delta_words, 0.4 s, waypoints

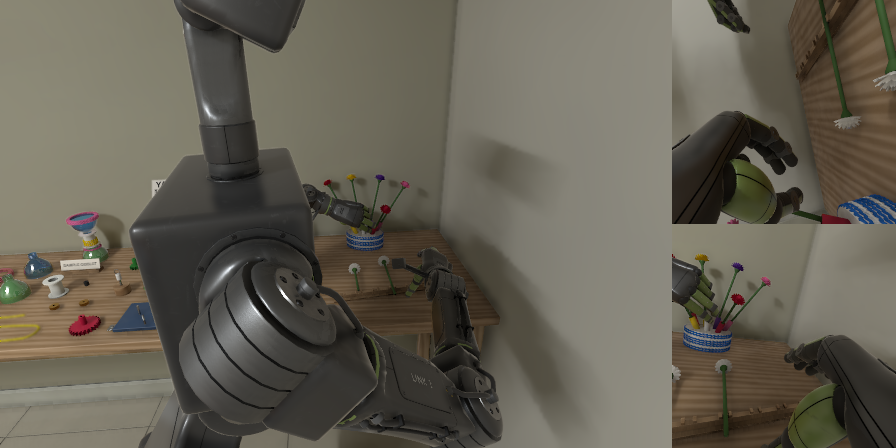R 185 521 829, -24 75 62, 42 -49 76, 96, tips 15 -12 123, 21 106 124, 4 106 125, -13 107 122, -28 104 102. L 76 509 1105, 59 58 57, -71 4 70, 20, tips 15 -29 124, 24 -64 126, 7 -64 126, -10 -40 66, -21 -39 60. Base. Camera 637, -2 41 91, 100 4 0

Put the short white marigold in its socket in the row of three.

R right 0 L left 23 down 12 near 45 tipnear 24 ccw 9 open 2t500500500i500499500m500500500l500500500 B500500500
